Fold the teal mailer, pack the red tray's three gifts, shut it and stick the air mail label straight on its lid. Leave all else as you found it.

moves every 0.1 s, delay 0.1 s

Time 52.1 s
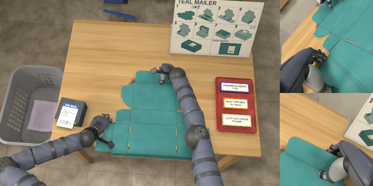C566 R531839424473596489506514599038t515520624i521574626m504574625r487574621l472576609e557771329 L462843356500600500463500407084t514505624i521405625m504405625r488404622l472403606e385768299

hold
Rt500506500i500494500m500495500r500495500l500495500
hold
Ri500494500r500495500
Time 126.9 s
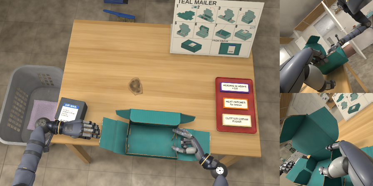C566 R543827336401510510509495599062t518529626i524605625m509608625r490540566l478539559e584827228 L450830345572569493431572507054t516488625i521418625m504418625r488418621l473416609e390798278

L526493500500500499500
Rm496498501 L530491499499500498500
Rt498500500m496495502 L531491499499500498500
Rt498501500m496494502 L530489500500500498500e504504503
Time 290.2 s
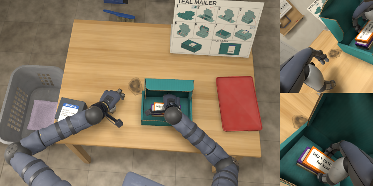C566 R535833381500600500504500600051t515512624i523578625m506578626r490543556l478542550e594810308 L478817380508598515455517413055t515488624i524419625m506418625r490460566l478461560e391774314

Rt500499500i500501500m500501500
Rt500498500i500502500m500502500
Rt500497500i500504500m500504500
Rt500496500i500504500m500504500
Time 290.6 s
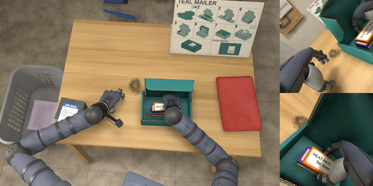C566 R535833381500600500504500600055t515510625i524580625m506580626r490543556l478542550e594810308 L478817380508598515455517413055t515488624i524419625m506418625r490460566l478461560e391774314

Rt500495500i500506500m500507500r500500503l500499503
Rt500498500r500499504
Rr500498507l501498506
Rr500499504l500499503
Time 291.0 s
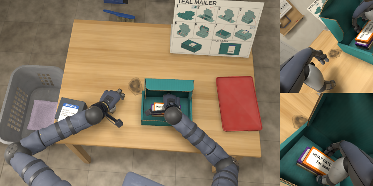C566 R535833381500600500504500600065t515506625i524586625m506587626r490542559l478541553e594810308 L478817380508598515455517413055t515488624i524419625m506418625r490460566l478461560e391774314

R500498500501500500500r500500504
R500488497505500500500r500500502l500500502
R500477492510500500500r500500502
R500471487511500500500r500500502e510498497
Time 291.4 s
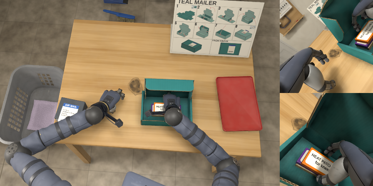C566 R535829381500600505504495600065t515506625i524586625m506587626r490541564l478540557e594810307 L478817380508598515455517413055t515488624i524419625m506418625r490460566l478461560e391774314

R500470482509500499500r500500502l500500502
R500474474506500499500
R500478468r500499501l501500501
R501467474502500500500l501500501
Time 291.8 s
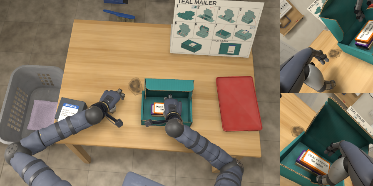C566 R535817371501598517504483598065t515506625i524586625m506587626r490541566l478540559e598810305 L478817380508598515455517413055t515488624i524419625m506418625r490460566l478461560e391775314

R502452485504500500500
R501445493504500500500e491481527
R500445499503501500500e488477532
R500449508503500500500
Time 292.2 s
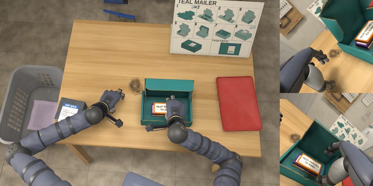C566 R536797366501597523505477597065t515506625i524586625m506587626r490540566l479539560e596806311 L478817380508598515455517413055t515488624i524419625m506418625r490460566l478461560e391775314

R500454519
R501464534
R502474547499500500500
R502485554499500500500
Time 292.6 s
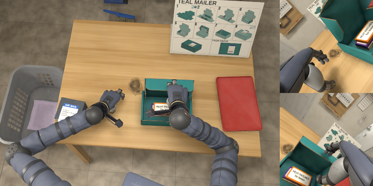C566 R536779377501597525505475597065t515506625i524586625m506587626r490540566l479540560e591795324 L478817380508598515455517413055t515488624i524419625m506418625r490460566l478461560e391775314

R502495554
R502507549
R502515541
R501512524
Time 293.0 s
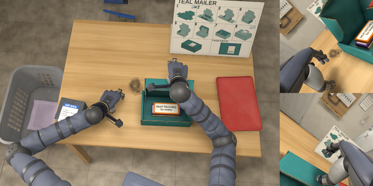C566 R537778399501597523504477597065t515506625i524587625m506587626r490540566l479540560e587788329 L478817380508598515455517413055t515488624i524419625m506418625r490460566l478461560e391775314

R501505508
R500501501
hold
R500501499t500504500i500496500m500496500
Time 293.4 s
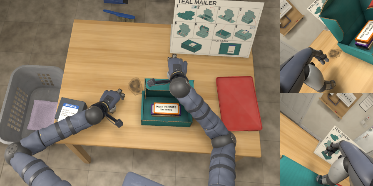C566 R537780403501597524504476597065t515506625i524587625m506587626r490540566l479540560e587788329 L478817380508598515455517413055t515488624i524419625m506418625r490460566l478461560e391775314

R500506495501500500500t500511500i500490500m500489500
R500510490t500504500i500498500m500498499r500500499e508508493
R500510482503500500500i500498500m500498500r500500499
R500508475505500500500t500503500i500496500m500496500r499500500
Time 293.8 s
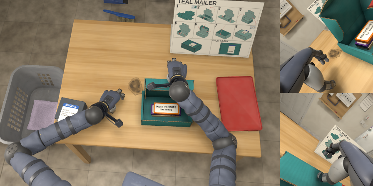C566 R537783400501597526505474597053t515513625i524581625m506581625r490540566l479540560e588790327 L478817380508598515455517413055t515488624i524419625m506418625r490460566l478461560e391775314

R500510473504500499500i500495500m500495500r500500501
R499512475t500504500i500496500m500495500
R499514477500500500500t499503500i500498500r500500499
R499515478499500500500t500506499i500495499m500495499r500500497l500500498
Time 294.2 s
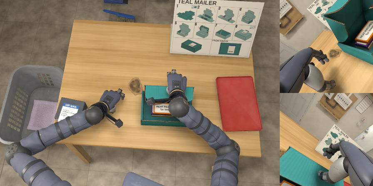C566 R537787389502595530504470595043t516519624i524577625m506577625r490540566l479540560e592796322 L478817380508598515455517413055t515488624i524419625m506418625r490460566l478461560e391775314

R499517479497500500500t499497500i500499500m500499500r500500499l500499500
R500519481494500500500i500501500m500501500r500500501
R500522483491500500500t499494501l500500501
R500527487488500500500t500498500
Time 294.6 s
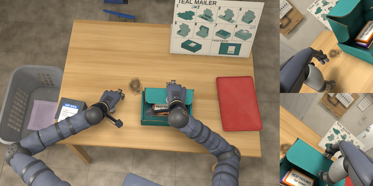C566 R536792379501596527504473596041t515518624i524575625m506575624r490540566l479539559e594801317 L478816380508598516455518413055t515488624i524419625m506418625r490460566l478461560e391774314

R500525495i500503501m500503501
R501516502494500499500i500505502
Rm501504501
Ri500505501m501504501
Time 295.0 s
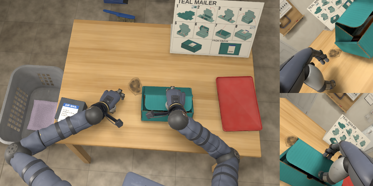C566 R536798376501598518504482598042t515517624i523574625m506576625r490540566l478539560e593804315 L478817380508598515455517413055t515488624i524419625m506418625r490460566l478461560e391775314

Ri500505501
Ri501504500m500499500
hold
hold
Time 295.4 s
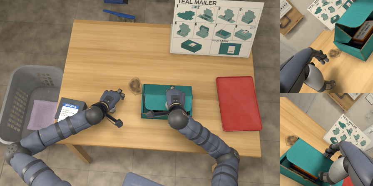C566 R536798376501598518504482598045t515517624i523576626m507578626r490540566l478539560e593804315 L478817380508598516455517413055t515488624i524419625m506418625r490460566l478461560e391775314

Rm499498500 L507503500502511497500
L514507500504523494500
R500501502 L515509500505527492500
Rm500497499 L515507500505526492500
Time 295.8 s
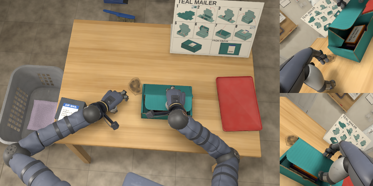C566 R536798376501598517504483598044t515517624i524576626m506578626r490540566l478539560e593803315 L482819380517597516438523425055t515488624i524419625m506418625r490460566l478461560e390774313

L513506501504523492500
L512505502504521493500
L511505502504520494500
L512506501504520494500e512524503
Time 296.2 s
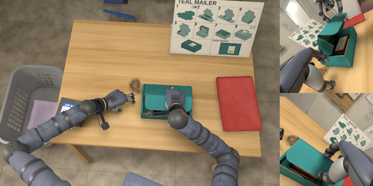C566 R536798376501598517504483598044t515517624i524575625m506577625r490540566l478539560e593803315 L488821380532594514420535452055t515488624i524419625m506418625r490460566l478461560e390772315

Rm500497500 L513506501504522493500e518535502
Ri500505500 L514507501504524493500
L516507501505525492500
L514509500504519494500
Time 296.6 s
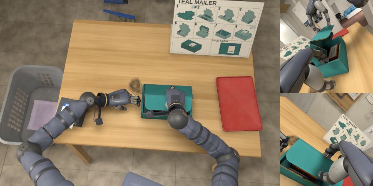C566 R536798376501598517504483598044t515517624i524576625m506576625r490540566l478539560e593803315 L495824380545589505413545483055t515488624i524419625m506418625r490460566l478461560e398783317

Ri501500500 L510511500503511497500
Ri500497500 L505512500
Rm500501500 L502512499
R500500503 L500507500500500500500
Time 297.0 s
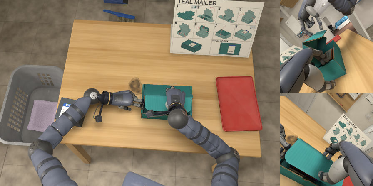C566 R536799376501599517504483598044t515517624i524578625m506574625r490540566l478539560e593803315 L498829380550587501413550497055t515488624i524419625m506418625r490460566l478461560e406790320

R500500506i500499500m500502500 Lm500501500
R500502508499500500500i500499500
R501505509498501501500m500504501
R501508509497501501500m500507502
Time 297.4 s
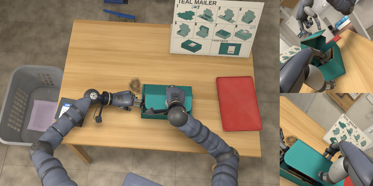C566 R536798378501599517505483598041t515517624i524576625m506570623r490540566l478539560e593803316 L498829380550586502414550498055t515488624i524418625m506417625r490460566l478461560e406791320

R501510508497500500500
R500510505501500500500m500510503e505502497 L500503500m501503500
R500510502507500499500m500511504
R500507500506500499500m500512504
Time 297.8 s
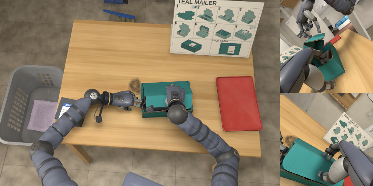C566 R537801380501598517505483598041t515517624i524576625m506570622r490540566l478539560e593803316 L499829380551586502414551497056t515488624i524417625m506416625r490460566l478461560e407791320

R500505501502500500500m500513504 Lm500504500
Rm500514504 Li500503500
Rm501515504
Lm500505500
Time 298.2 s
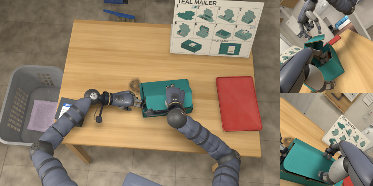C566 R536802380501598522505478597043t515517624i524576625m506575624r490540566l478539560e594804314 L499829380551586502414551497056t515488624i524417625m506416626r490460566l478461560e407791320

Rm501512503 Li500504501
L495500498m501505500
Rm500512503 L489495496m501506499
R501506500 L480490495
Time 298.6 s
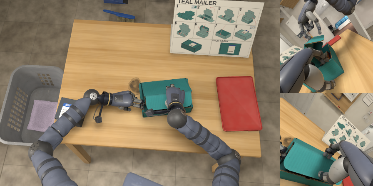C566 R536802380501598522505478597045t515517624i524576625m507579626r490540566l478539560e594804314 L498828379550586502414550497055t515488624i523419626m506416626r490460566l478461560e406791319

R501507497m499504501 L474487493500499500500i500499499m500502499e479487489
R501511490m500500501 L477488493499493502500i500498499m500497500
R501517483m500498501 L484490495497485504500
R501522477m500495499 L490493497495478506500
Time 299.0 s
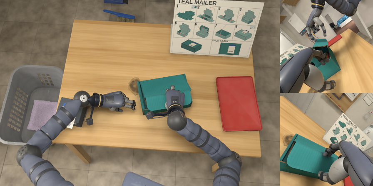C566 R537806378501598522505478597050t515517624i524576625m506587628r490540566l478539560e595806312 L488824377548588504413548490053t515488624i524419625m507420625r490460566l478461560e397786314

R501523475m500493499 L493495498495475507500
R500521478m500494498 L496495498496477506500e483468496
R500517482m500495499 L497495499496480504500e489470501
R500515485m500496499 L497496499496482503500e493480500
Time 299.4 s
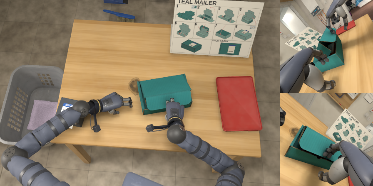C566 R537815368501598522505478597046t515517624i524576625m506579626r490540566l478539560e599811303 L485821376536592513418538458054t515488624i524419625m507419625r490460566l478461560e388775310

R500513487 L497497498496483504500e496495497
R500509490m500499499 L497496499497482505500e500511494
R500508491 L497496500497480505500e502518494
L496496500496477506500e506518499
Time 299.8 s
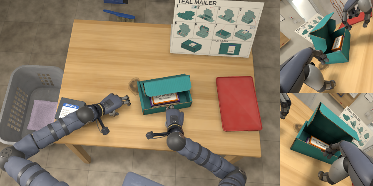C566 R537820362501598522505478598044t515517624i524576625m506576625r490540566l478539560e601814298 L483820376526595517430531435054t515488624i524419625m507419625r490460566l478461560e386772309

R500500498 L495495501495474506500e509515505
R500488503 L495494501495472506500
R499477506 L495495501496473507500
R498471510 L496496500497482505500
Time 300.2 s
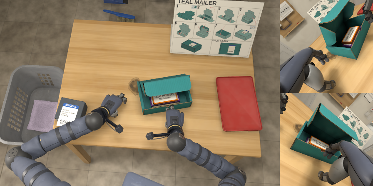C566 R537817362501598521505479598044t515517624i524576625m506576625r490540566l478539560e601814298 L480818376511598517458520411054t515488624i524419625m507419625r490460566l478461560e390779311

R498469514e491487525
R498469517
R498471518 L500501500500500501500
R498474519
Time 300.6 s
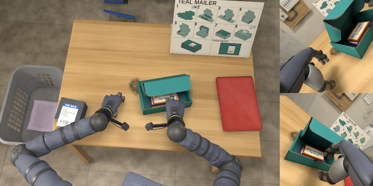C566 R536804369501598521505479598044t515517624i524576625m506576625r490540566l478539560e596809308 L479817376506598517468518407054t515488624i524419625m507419625r490460566l478461560e393781314

R498477519
R498477516
R498477513
R499484508
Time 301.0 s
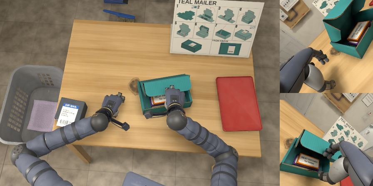C566 R535793376501598521505479598044t515517624i524576625m506576625r490540566l478539560e592803317 L479817376506598517468517407054t515488624i524419625m507419625r490460566l478461560e394781314

hold
hold
R502493515492496499500
R504487530484493498500
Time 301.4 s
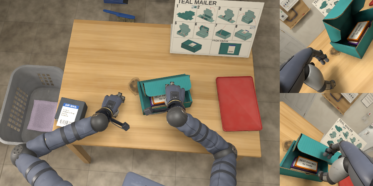C566 R535791378501598520504480598044t515517624i524576625m506576625r490540566l478539560e590800319 L479817376506598517467518407054t515488624i524419625m507419625r490460566l478461560e394781314

R504489536480491499500
R503496536480491499500e489468523
R503502535481491499500e494463521
R503506533482491499500e496460519
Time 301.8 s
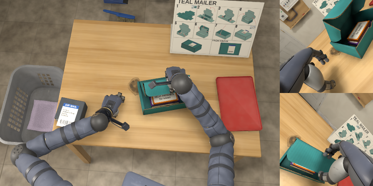C566 R537787393503599490491510599044t515517624i524576625m506576625r490540566l478539560e585788330 L479817376506598517468517407054t515488624i524419625m507419625r490460566l478461560e394781314

R504509525486494499500e498469513
R503511515492496499500e498485506
R501513506497498500500e500499500
R501512500
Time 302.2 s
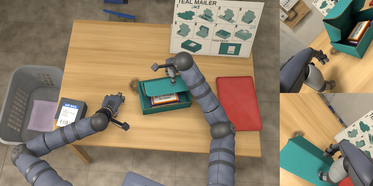C566 R538791401505596472483529594044t515517624i524576625m506576625r490540566l478539560e584775336 L479817376506598517468517407054t515488624i524419625m507419625r490460566l478461560e394781314

R501508498
hold
hold
hold
R501503496505500501500
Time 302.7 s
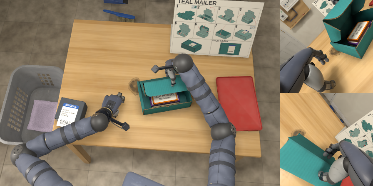C566 R538794401505596472483528594044t515517624i524576625m506576625r490540566l478539560e584777335 L479817376506598517467517407054t515488624i524419625m507419625r490460566l478461560e394781314

R502506492511500502500
R503507490513501502500
R503507490513501502500
R502510488515500503500t500501500
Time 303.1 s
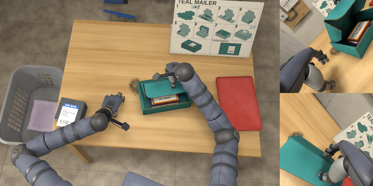C566 R539796399503599485483516597044t515517624i524576625m506576625r490540566l478539560e590783331 L479817376506598517467517407054t515488624i524419625m507419625r490460566l478461560e394781314

R501511486517501504500
R500511482516503503500
R499510478515504503500
R497509475512505502500
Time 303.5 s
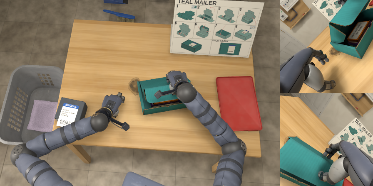C566 R539800393499600509485491598044t515517624i524576625m506576625r490540566l478539560e598794321 L479817376506598517467517407054t515488624i524419625m507419625r490460566l478461560e394781314

R496507474508505501500
R495505475506506501500m500499500
R495504476505507500500
R495503478504506500500m500498500
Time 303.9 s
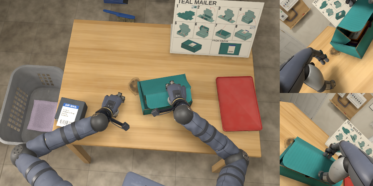C566 R537803383498597524493476597044t515518624i524576625m506578625r490540566l478539560e601802312 L479817376506598517468517407054t515488624i524419625m507419625r490460566l478461560e394781314

R496503480504505500500m500499500
R497503486502503500500
R498502493500502500500
R499501497
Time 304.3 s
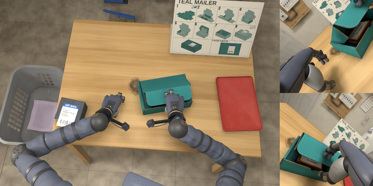C566 R536804375500595530501470595044t515518624i524576625m506576625r490540566l478539560e600806309 L479817376506598517468517407054t515488624i524419625m507419625r490460566l478461560e394781314

hold
hold
hold
R500488502
